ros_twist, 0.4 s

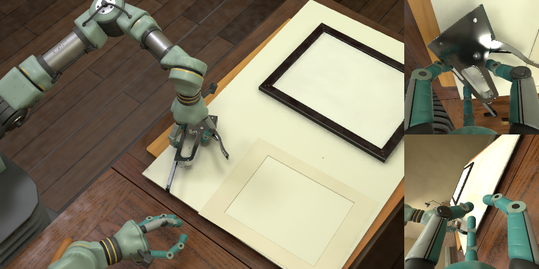R 581 264 124, 37 91 -18, -7 -16 -98, 28, tips 0 -4 145, 27 15 146, -27 16 147. L 418 509 69, 4 -5 -100, 90 44 1, 64, tips 0 35 147, 32 -28 147, -31 -29 147. Camera 1055 -199 1394, -38 45 -81, 78 63 -1

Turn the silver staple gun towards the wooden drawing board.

right_twist: {linear: {x: 0.000, y: 0.000, z: 0.000}, angular: {x: 0.00, y: 0.00, z: 0.00}}
right_gripper: {position: 0.028}
right_thumb: {thumb_x: 0.000, thumb_y: 0.000, thumb_z: 0.000}
right_index: {index_x: 0.000, index_y: 0.000, index_z: 0.000}
right_middle: {middle_x: 0.000, middle_y: 0.000, middle_z: 0.000}
left_twist: {linear: {x: -0.036, y: 0.142, z: -0.008}, angular: {x: 0.00, y: 0.02, z: -0.92}}
left_gripper: {position: 0.049}
left_thumb: {thumb_x: 0.000, thumb_y: 0.000, thumb_z: 0.000}
left_index: {index_x: 0.000, index_y: 0.000, index_z: 0.000}
left_middle: {middle_x: 0.000, middle_y: 0.000, middle_z: 0.000}
